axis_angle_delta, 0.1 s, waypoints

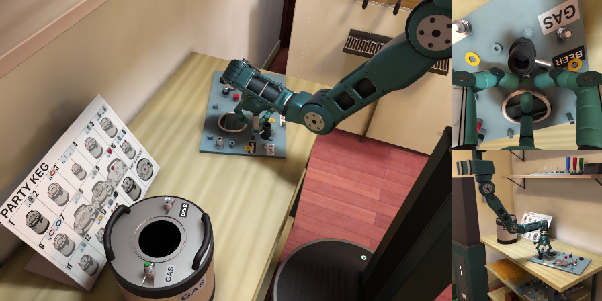R 413 -244 838, 0 0 -100, 75 67 0, 23, tips 0 -20 136, 17 10 136, -17 10 136. Base. Camera 321 665 1705, 14 -67 -73, -98 -20 0

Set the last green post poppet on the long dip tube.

position: -0.2 0.0 -1.8; rotation: 0.27 0.04 0.96 0.5; gripper: 2.3; index: 0.0 0.0 0.0; middle: 0.0 0.0 0.0
